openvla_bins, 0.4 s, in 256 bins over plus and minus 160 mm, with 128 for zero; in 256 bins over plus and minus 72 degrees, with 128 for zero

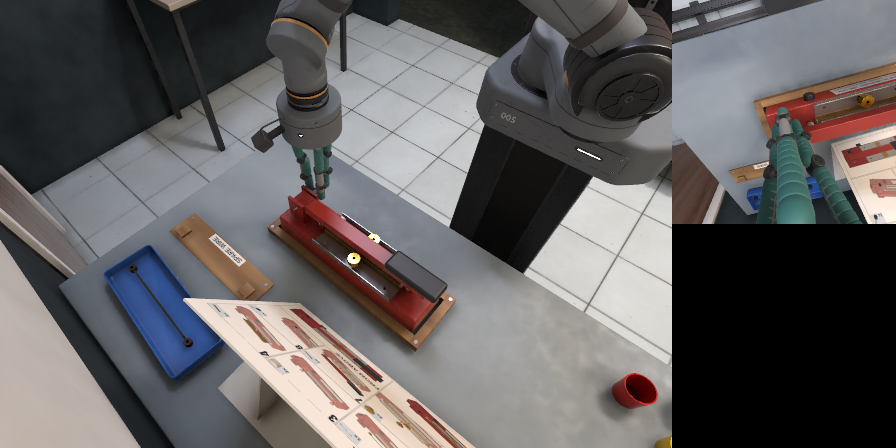R -33 -73 755, 4 60 80, 97 18 -18, 20. Base. Camera 665, -3 -59 -80

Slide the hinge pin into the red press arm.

128 128 128 128 128 128 71 128 128 128
